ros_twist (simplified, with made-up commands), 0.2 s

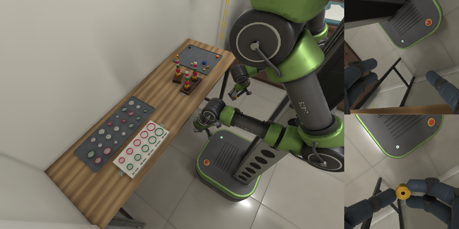R 159 -174 752, 7 9 -99, 48 87 11, 12, tips 0 -15 130, 12 15 131, -12 12 129. L 176 172 857, -11 -42 -90, 66 65 -38, 71, tips 0 45 145, 12 -43 146, -12 -43 147. Base. Camera 29 603 1629, 38 -42 -82, -82 -57 -8

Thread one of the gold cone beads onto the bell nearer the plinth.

right_twist: {linear: {x: 0.089, y: -0.036, z: 0.138}, angular: {x: -0.09, y: -0.09, z: 0.66}}
right_gripper: {position: 0.008}
right_thumb: {thumb_x: 0.000, thumb_y: 0.000, thumb_z: 0.000}
right_index: {index_x: 0.000, index_y: 0.000, index_z: 0.000}
right_middle: {middle_x: 0.000, middle_y: 0.000, middle_z: 0.000}
left_twist: {linear: {x: 0.009, y: 0.004, z: 0.042}, angular: {x: 0.09, y: 0.00, z: -0.20}}
left_gripper: {position: 0.072}
left_thumb: {thumb_x: 0.000, thumb_y: 0.000, thumb_z: 0.000}
left_index: {index_x: 0.000, index_y: 0.000, index_z: 0.000}
left_middle: {middle_x: 0.000, middle_y: 0.000, middle_z: 0.000}
cmd_vel: {linear: {x: 0.000, y: 0.000}, angular: {z: 0.00}}
